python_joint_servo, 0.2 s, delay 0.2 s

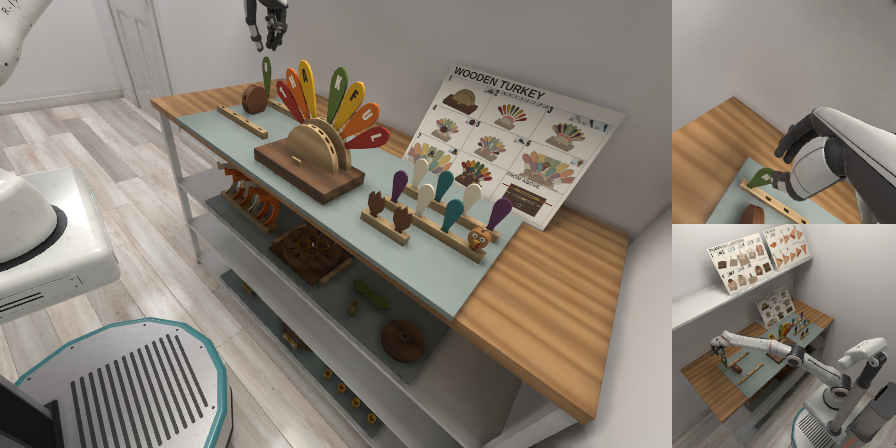R joints -36 49 43 -37 60 17, 775 463 1071, 6 1 -100, 98 18 6, 24, tips 22 44 177, 33 89 178, 9 89 178, -14 57 94, -31 56 85. Torso joints 514. Base. Camera 219 -557 1297, 54 54 -65, 77 -62 12
arm.servo_j([-0.627, 0.861, 0.756, -0.648, 1.056, 0.292])
arm.gripper.move(0.024)
arm.move_thumb(0.022, 0.044, 0.177)
arm.move_index(0.033, 0.089, 0.178)
arm.move_middle(0.009, 0.089, 0.178)
arm.move_ring(-0.014, 0.057, 0.094)
arm.move_little(-0.031, 0.056, 0.085)
torso.move(0.514)
base.move(0.000, 0.000, 0.000)

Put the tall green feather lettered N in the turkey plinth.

arm.servo_j([-0.626, 0.857, 0.774, -0.646, 1.038, 0.305])
arm.move_thumb(0.022, 0.043, 0.177)
arm.move_index(0.033, 0.088, 0.178)
arm.move_middle(0.008, 0.089, 0.178)
arm.move_little(-0.030, 0.056, 0.085)
